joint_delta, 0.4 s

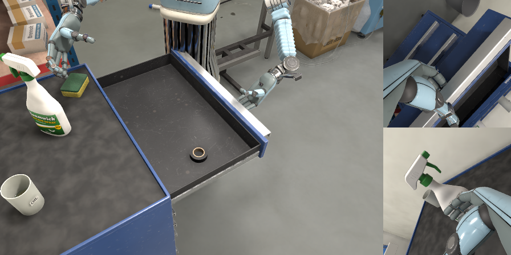R joints 0 38 -1 119 -131 41 -89, 521 -190 288, 30 95 -13, 88 -32 -35, 108, tips 16 23 126, 25 155 127, 7 155 127, -11 156 122, -28 156 103. L joints -28 27 11 84 124 -59 57, 308 300 89, 56 -63 54, -50 26 82, 38, tips 16 -67 127, 25 -123 127, 6 -121 127, -12 -126 123, -27 -116 106. Torso joints 568. Camera 1105 378 807, -62 -21 -76, -33 95 1

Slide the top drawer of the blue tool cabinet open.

R495499501506498500501500 L496500501501502498498483t500504500i499516499m501512499r501519498l500499500 T501
